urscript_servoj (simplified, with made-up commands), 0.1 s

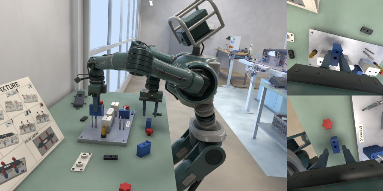R joints 108 -8 -100 111 -78 72 28, 236 100 79, 0 0 -100, 100 -4 0, 44. L joints 114 38 -115 95 108 -79 52, 486 189 118, 0 0 -100, 1 -100 0, 25. Torso joints 357. Base. Camera 233 1179 482, 4 -96 -28, -100 -6 7
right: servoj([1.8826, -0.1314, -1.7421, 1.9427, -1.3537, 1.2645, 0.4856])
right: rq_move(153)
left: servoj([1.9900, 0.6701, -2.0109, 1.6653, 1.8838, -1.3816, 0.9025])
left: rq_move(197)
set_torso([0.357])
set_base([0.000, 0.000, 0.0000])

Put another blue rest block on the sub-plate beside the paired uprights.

left: servoj([1.9543, 0.6710, -2.0203, 1.6724, 1.8537, -1.3483, 0.9119])
left: rq_move(255)
set_base([0.000, 0.000, -0.0001])
